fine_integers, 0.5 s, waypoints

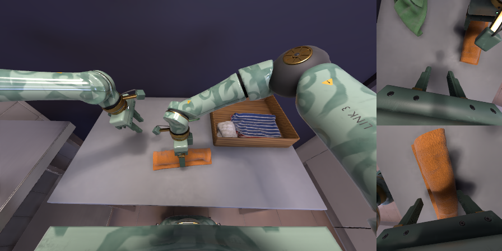R 382 27 843, -17 -2 -98, 98 8 -18, 83. L 468 198 937, 15 -22 -96, -99 -8 -14, 40. Base. Head 0 52. Camera 153 0 1336, 62 0 -79, 0 -100 0
38210,2655,84326,-20435,-22273,2062,8295,46777,19791,93744,22315,-20854,4089,3971,0,0,0,2,9076

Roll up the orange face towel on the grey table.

38240,2707,81391,-21245,-23135,134,7895,46771,19805,93749,22317,-20852,4095,3971,-2,-1,-1,21,9068
